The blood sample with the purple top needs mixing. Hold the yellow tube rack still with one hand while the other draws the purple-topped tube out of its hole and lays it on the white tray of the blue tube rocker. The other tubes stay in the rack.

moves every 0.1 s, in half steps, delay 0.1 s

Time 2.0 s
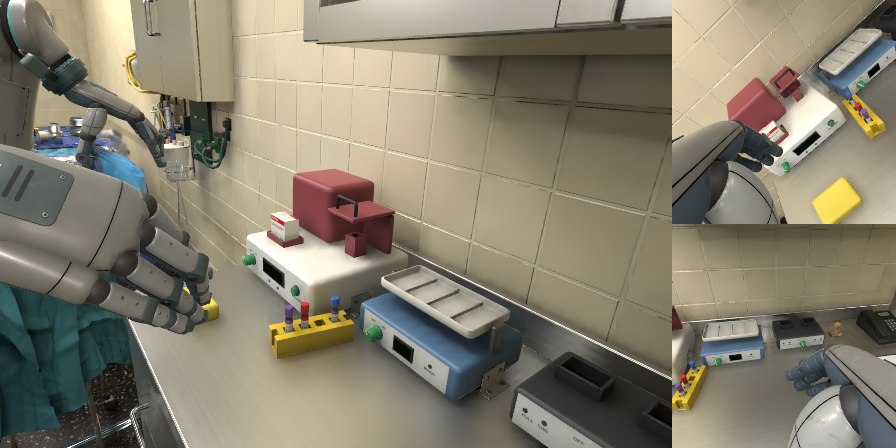C520 R464533318489582557599507509093t515490622i521603619m504605623r487605619l472601598e433545218 L416535418501600500417501445093t515510622i521397619m504395623r487394619l472398598e348555432

hold
Lm500501500
Li498500500m500515501r500508502l500502501
Li496500500m500539494r500536501l501519507
Li495500500m501558477r501558485l504543503
Lm502553465r503562465l509561482
Lm502532470r504541461l509550468
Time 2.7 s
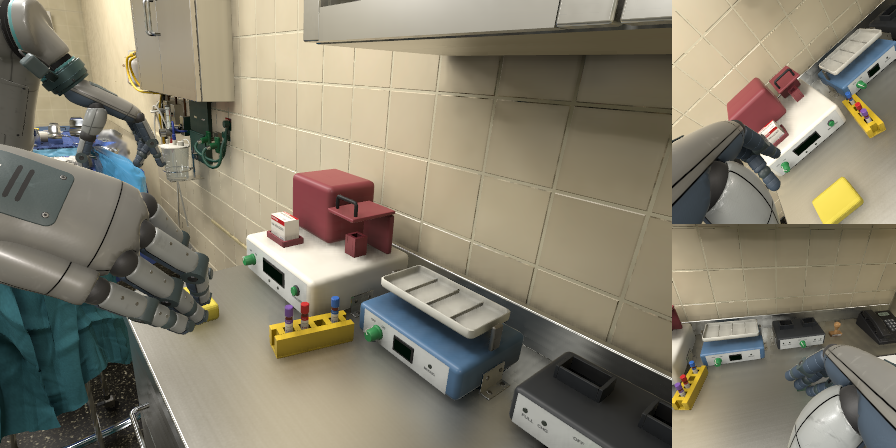C520 R464533318489582557599507509093t515490622i521603619m504605623r487605619l472601598e433545218 L416535418501600500417501445071t515510622i517397619m505451605r488450609l475439603e348555432

Li499500500r503518471l507528470
Lm501503493r501505486l503508483
Rt500501500i500499500m500499500r500499500l500499500 Lt500499500i500501500l502502494
R501506512496496496500t500512500i500489503m500488500r500488500l500492504 Lt500488500i499511503r500501497l501501497
R501514528493492487500
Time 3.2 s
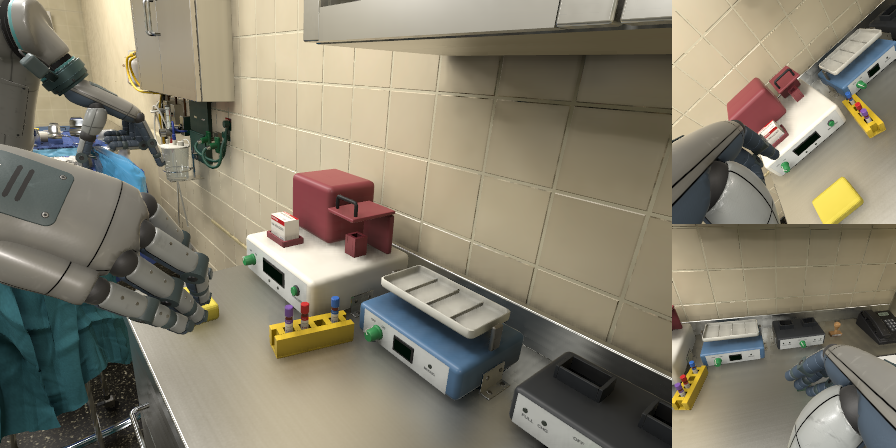C520 R464534318489582556599506510093t515493622i521601620m504603623r487603620l472600599e434545219 L416534418501600501417501445061t515507622i516399619m506463587r491469579l481468572e348555432

R501524544490486479500t500511500m500488500r500489500 Lt500489500l501500499
R502530557487482474500t500504500i500493502m500496500r500497499l501495502 Lt500488500i500510502r500500499
R504532559485480472500t500504500i500495501m500495500r500496500l501495502 Lt500489500i500511502
R502532559485480470500t500503500m500496500r500496500 Lt500490500i500511501
R502530557487482472500t500503500l500501500 Lt500493500i500512501
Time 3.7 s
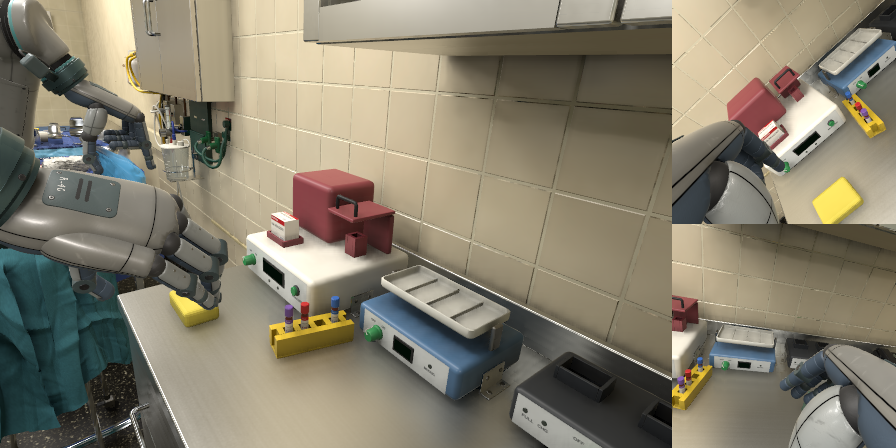C520 R466541331500589545596487525071t515504622i521589623m504591623r488591619l472591604e437543224 L416535418501600501417501445036t515490622i515415623m506463587r491469578l482468571e348555432

R500528556487480472500t500499500i500499500m500500499l500499500 Lt500495500i500510500
R500530556485480472500t500506500i500496501m500498500 L512506499500506500500t500496500i500504500
R502530555485480472500t500501500i499500500m500499500 L534516500502516502500t500495500i500504500
R504530553485480472500t500507500i500497500m500497500 L550522499504526502500
R502530553485480472500t500499500i500502500m500501500l500498501e518500538 L557524498504532502500t500494499i501513499m500501498r500500498l501500499
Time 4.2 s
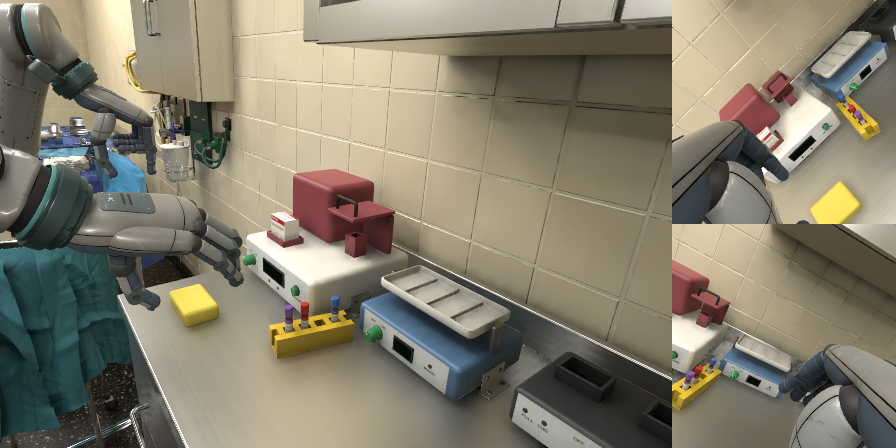C520 R466549346517593533583468546064t515508622i521587623m504587623r488589620l473589604e441540234 L420537418499600502412500452023t515482622i515425623m506463587r491469578l482468571e350555432

R501530552485478474500m500501500e518502540 L554522500506536501500t500499500i500501500m499500500r500500499l501500500
R501528552485478474500 L548522499506536501500t500498500
R501528550487480474500l500501500 L544520499506536501500t500499500m500500501
R501528550487478474500 L542518498506536499500
R501530548485478474500 L540520498506536499500
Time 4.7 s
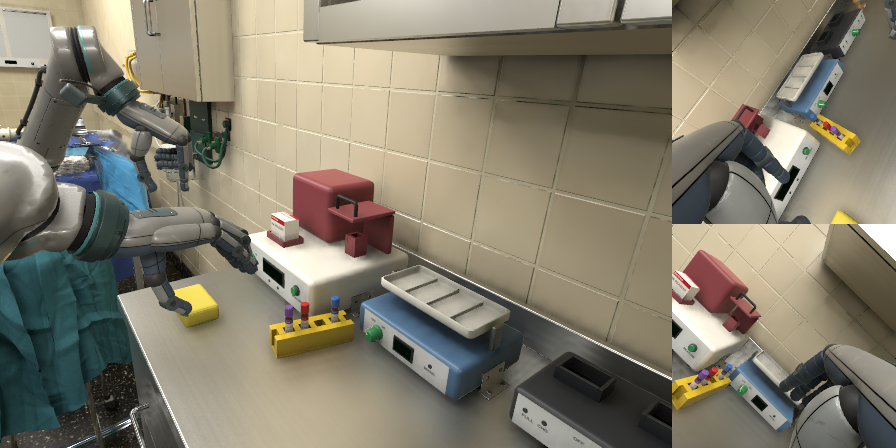C520 R468557360535591524562459566066t515507622i521588623m504588623r488589620l472588605e445539245 L435543417499600508401500483018t515479622i515428623m506464587r491469578l482468570e355557433

R501530546485478474500l500501500 L538518498504536500500
R501530546485478474500 L538518500504536500500
R501530546485478474500 L538518500506536499500
R501530544485478474500 L536518498506536497500
R502530542485478474500 L534518498506536497500
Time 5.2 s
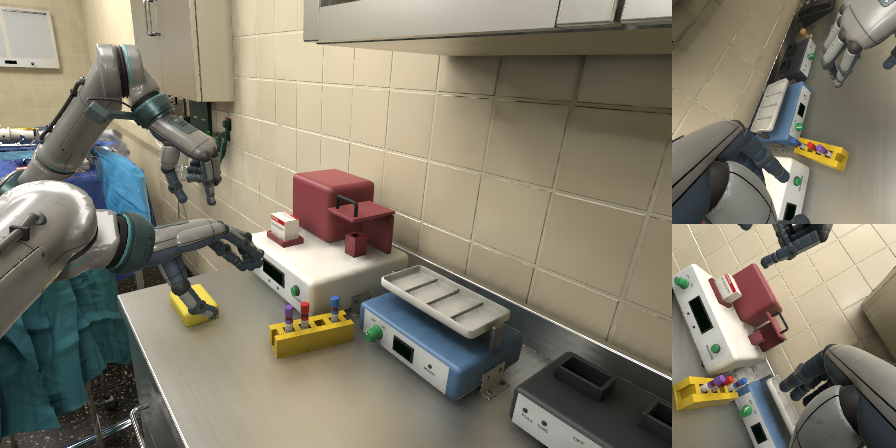C520 R469566374553582519533459585066t515507622i521588623m504588623r488589620l472589604e447539257 L447548417503599513402500521017t515478622i515427623m506464587r491469578l482468570e360558433

R502532542484478476500e509512533 L534518500506536499500
R502532542484476476500e505508533 L534520500506536499500
R502534540484476476500e493488531 L534522498504536496500
R500534538484476476500e483474532 L534520500504536496500e524508501
R498534538484476476500e478470534 L532520499504536496500
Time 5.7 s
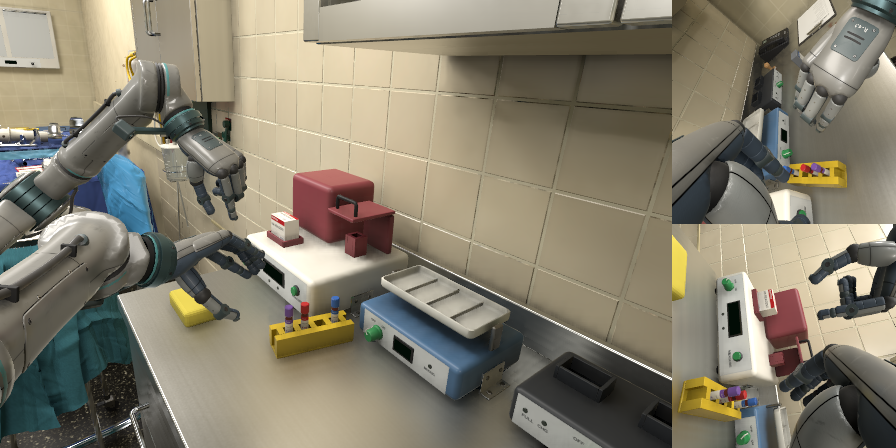C520 R470574385566573520507468594066t515507622i521588623m504588623r488589620l472589604e447539265 L456553417509598516414500550017t515478622i515427623m506464587r491469578l482468570e364558433

R502534536484476476500e476472538 L534524500504536496500
R502534534484476478500e474474539 L534524500505536494500
R502536534482476478500e472474541 L534526500505536494500
R502536534482476478500e471476545 L536530500505536494500
R500536534484476478500e469480545 L536532500505536494500
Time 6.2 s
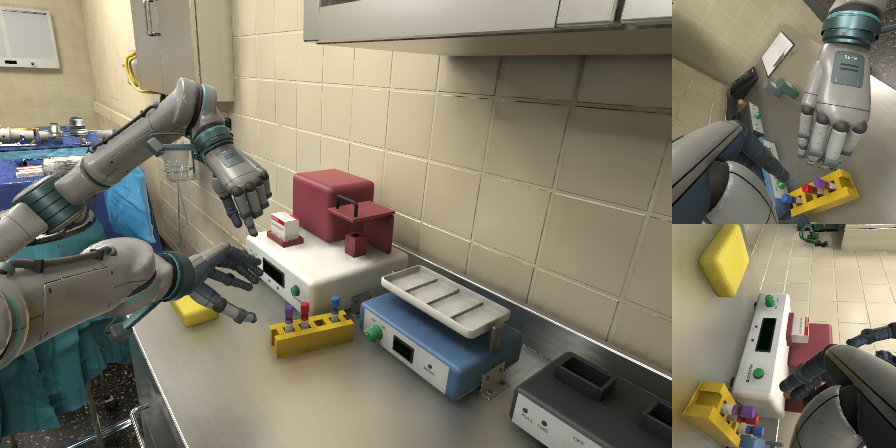C520 R471583395576560525479486597066t515507622i521588623m504588623r488589620l472589604e440531275 L466559417519597516436500577017t515478622i515427623m506464587r491469578l482468570e371559433

R501536530484476480500e471486543 L538536500503536494500
R503532526486478482500e474492539 L540540500503536494500
R504526521490482485500e478494534 L540542500503534494500
R500522516489486489500e481496528 L540546500503530494500
R501514510493490491500e486496521 L536546500502520496500
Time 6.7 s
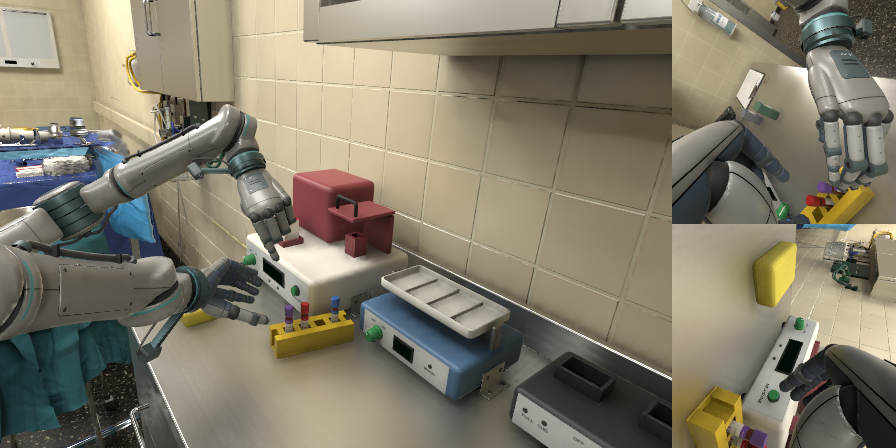C520 R471591403579551533459504591066t515507622i521588623m504588623r488589620l472589604e433527287 L477570416528595510465500594017t515478622i515427623m506464587r491469578l482468570e381561431

Re493498509 L530542499
R500500500 L520528500
L508512499
hold
hold
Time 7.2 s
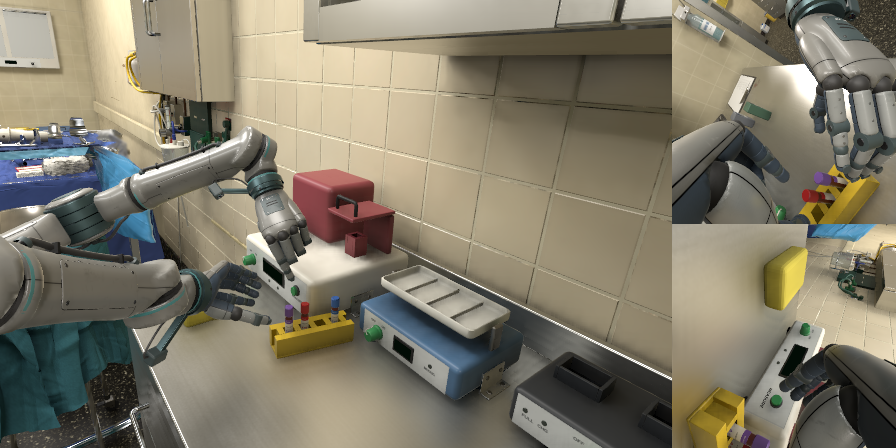C520 R471593404580550535456507590066t515507622i521588623m504588623r488589620l472589604e431527290 L483578416530595509471500596017t515478622i515427623m506464587r491469578l482468570e386563429

R500504500 Lt500498500i500502500
R506524503 L500506498
R512548505e525532511 L501514494i500501500
R521560510e533544514 L501520492
R527558513500498500500t500506500i500495500m500494500r500495500l500495502 L503522492
